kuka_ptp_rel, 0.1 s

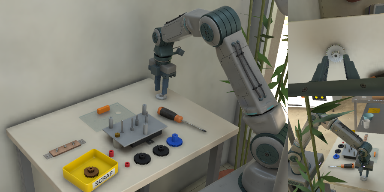R joints -16 32 -25 92 15 60 74, 597 -15 887, 0 1 -100, -100 -4 0, 30. Torso joints 398. Camera -422 875 1617, 68 -54 -49, -61 -79 2

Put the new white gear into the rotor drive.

PTP_REL {A1 0.19, A2 0.31, A3 0.09, A4 0.15, A5 0.15, A6 -0.42, A7 -0.23}
GRIP(30.9)
